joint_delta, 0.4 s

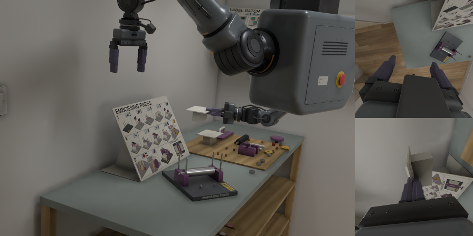R joints 57 55 -105 71 43 24 -6, 647 -304 1061, 76 65 0, 0 0 -100, 5. L joints -23 139 33 114 -69 39 146, 432 315 1300, 0 0 -100, 0 -100 0, 94. Torso joints 632. Base. Camera -657 1075 1459, 72 -66 -23, -66 -75 8

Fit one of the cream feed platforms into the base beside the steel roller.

R499499501500502499500496 L500499500500500500500500 B472580503
